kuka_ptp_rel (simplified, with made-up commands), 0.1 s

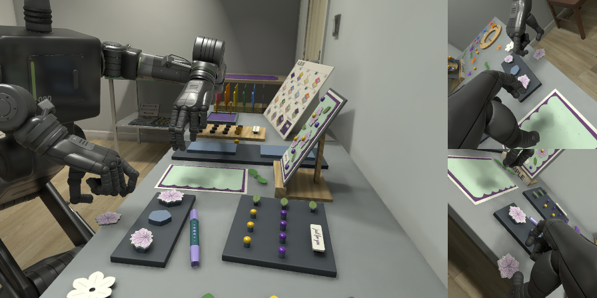R joints 76 61 -67 117 72 -53 13, 501 -172 39, 9 9 -99, 72 68 13, 29, tips 16 17 107, 16 77 108, 6 43 75, -10 40 66, -22 39 59. L joints 88 35 -66 99 92 -70 -14, 510 46 103, 1 -4 -100, -28 96 -4, 66, tips 15 -6 125, 24 -87 125, 6 -87 125, -10 -40 66, -21 -39 59. Torso joints 181. Base. Camera 956 -508 325, -50 80 -32, 84 54 3

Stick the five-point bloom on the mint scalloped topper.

R: PTP_REL {A1 -0.55, A2 0.47, A3 0.06, A4 0.07, A5 0.60, A6 1.23, A7 -1.39}
R: GRIP(29.2)
L: GRIP(65.9)
